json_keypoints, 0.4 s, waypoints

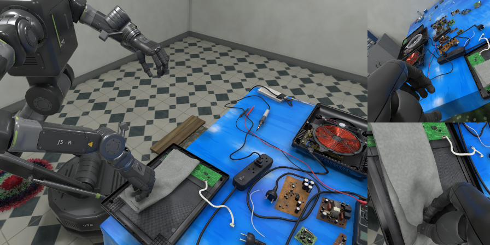R 332 -455 33, -25 4 -97, 96 -15 -25, 0, tips 18 39 126, 22 55 127, 3 50 126, -13 47 121, -28 49 110. L 402 -132 266, 21 -15 -97, -79 56 -26, 28, tips 15 -25 124, 21 -68 125, 4 -68 125, -12 -69 122, -28 -71 109. Camera 428 -914 667, 8 77 -63, 99 -10 0
{"right": {"points": [361.9, -458.9, 149.3, 322.1, -453.1, 35.8, 341.2, -456.0, 30.7], "thumb": [18.4, 38.8, 125.7], "index": [21.6, 55.2, 126.6], "middle": [3.0, 49.8, 126.3], "ring": [-12.7, 47.0, 121.4], "little": [-28.0, 49.4, 109.7]}, "left": {"points": [377.0, -114.5, 382.0, 383.4, -118.7, 259.8, 421.6, -145.7, 272.3], "thumb": [15.1, -24.9, 124.2], "index": [21.3, -68.1, 125.3], "middle": [3.9, -68.5, 124.9], "ring": [-12.5, -68.9, 121.9], "little": [-27.9, -70.5, 109.0]}}

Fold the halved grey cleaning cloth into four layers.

{"right": {"points": [357.2, -453.3, 148.2, 319.7, -445.7, 34.0, 338.8, -449.5, 29.2], "thumb": [17.1, 60.2, 117.7], "index": [20.5, 42.0, 121.8], "middle": [4.0, 43.0, 122.7], "ring": [-12.7, 47.2, 121.1], "little": [-27.5, 50.3, 109.6]}, "left": {"points": [377.1, -114.5, 382.0, 383.4, -118.8, 259.8, 421.6, -145.7, 272.3], "thumb": [15.3, -24.6, 124.2], "middle": [3.9, -69.4, 124.9], "ring": [-12.4, -68.4, 121.8], "little": [-28.2, -70.4, 109.8]}}
